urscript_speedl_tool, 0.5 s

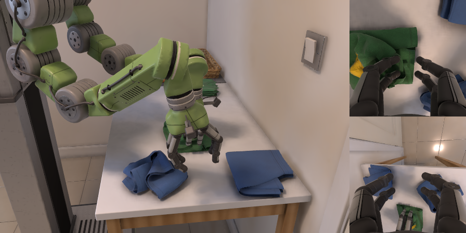R 50 411 588, 25 97 3, -96 25 -11, 60, tips 19 -38 147, 18 38 146, -18 38 147, -18 -38 147. L 52 510 849, 0 100 0, 12 0 -99, 34, tips 19 25 147, 18 -25 147, -18 -25 147, -18 24 147. Base. Camera 1336, -1 45 89, 100 1 0

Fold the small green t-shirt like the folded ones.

speedl(in_tool([0.000, 0.000, 0.000, 0.00, 0.00, 0.00]), a=5) # right
rq_move(133) # right
set_thumb([0.000, 0.000, 0.000]) # right
set_index([0.000, 0.000, 0.000]) # right
set_middle([0.000, 0.000, 0.000]) # right
set_ring([0.000, 0.000, 0.000]) # right
speedl(in_tool([0.001, 0.024, 0.003, -0.20, 0.01, 0.00]), a=5) # left
rq_move(166) # left
set_thumb([0.000, 0.012, 0.000]) # left
set_index([0.000, -0.012, 0.000]) # left
set_middle([0.000, -0.013, 0.000]) # left
set_ring([0.000, 0.015, 0.000]) # left
set_base([0.000, 0.000, 0.000])
